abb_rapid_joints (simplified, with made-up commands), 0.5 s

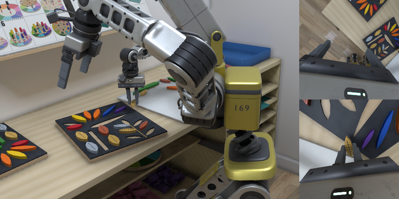R joints 101 60 -99 117 -85 88 -40, 389 -244 69, 0 -1 -100, 99 10 0, 21. L joints 7 131 30 100 -49 89 -156, 365 319 386, 40 -2 -91, -5 -100 0, 110. Torso joints 282. Base. Camera -46 1120 668, 24 -89 -38, -97 -23 -7
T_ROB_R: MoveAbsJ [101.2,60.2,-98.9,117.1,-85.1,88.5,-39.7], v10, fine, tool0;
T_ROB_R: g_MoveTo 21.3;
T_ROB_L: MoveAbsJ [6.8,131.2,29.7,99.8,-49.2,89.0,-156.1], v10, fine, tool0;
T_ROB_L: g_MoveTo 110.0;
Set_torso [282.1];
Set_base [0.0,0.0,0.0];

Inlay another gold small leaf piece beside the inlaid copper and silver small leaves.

T_ROB_R: MoveAbsJ [101.1,46.5,-99.1,124.3,-84.4,84.7,-4.5], v300, fine, tool0;
T_ROB_R: g_MoveTo 12.4;
T_ROB_L: MoveAbsJ [6.8,131.2,29.8,99.6,-49.1,89.1,-156.2], v10, fine, tool0;
